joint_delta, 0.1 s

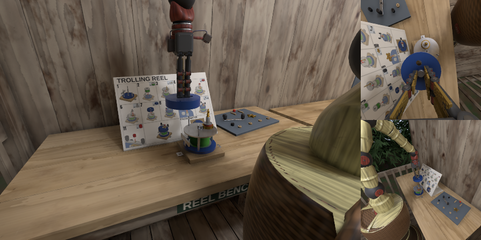R joints -9 5 16 115 0 43 -57, 484 76 232, 1 0 -100, -92 40 -1, 20. Torso joints 275. Camera 9 408 361, 77 -52 -38, -56 -83 -1

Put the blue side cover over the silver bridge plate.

R504495504510499492501490
